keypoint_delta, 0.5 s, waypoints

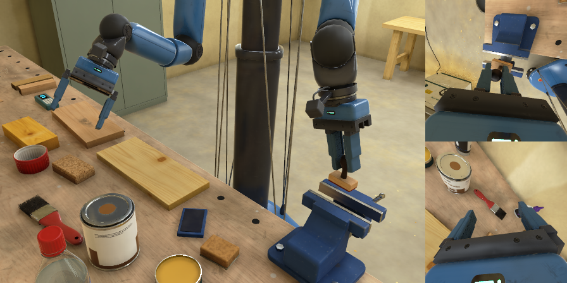R -304 393 797, -33 69 -65, -85 -51 -11, 94. L 257 417 634, 19 95 -26, -58 33 75, 23. Camera 633, 0 50 86, 100 0 0

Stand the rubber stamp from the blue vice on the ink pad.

R500500500 L339506545489497487454504490
